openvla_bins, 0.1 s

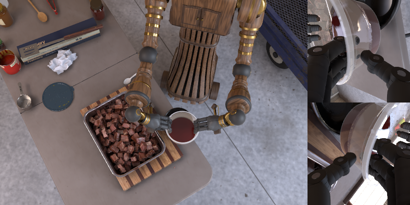R 64 127 1928, 69 32 66, 73 -31 -61, 4, tips 0 -13 145, 23 17 147, 0 9 147, -23 13 146. L 221 129 1928, -72 26 65, 69 22 68, 0, tips 0 12 144, 23 -8 146, 0 -6 146, -23 -12 146. Camera 2868, -1 -37 -93

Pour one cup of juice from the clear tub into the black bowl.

128 128 128 128 128 128 0 128 128 128 128 127 128 128 128 128 128 128 128 128 128 128 128 128 128 1 128 128 128 128 128 128 128 128 128 128 128 128
